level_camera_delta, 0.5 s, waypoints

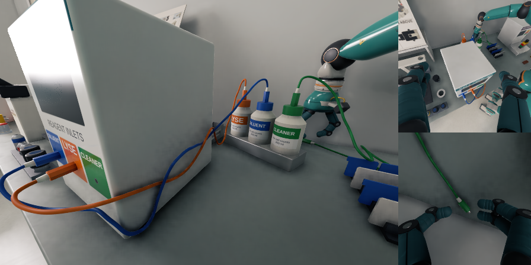R 361 170 441, 0 99 11, -100 0 4, 42, tips 0 -30 130, 12 29 131, -12 29 131. L -246 -216 201, 69 58 43, 53 0 -85, 126, tips 0 75 145, 12 -74 147, -12 -74 147. Base. Camera 198, 0 33 94, 100 0 0

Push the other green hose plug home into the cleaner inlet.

R500512501500498500499t500500500i500500500m500500500 B500500500
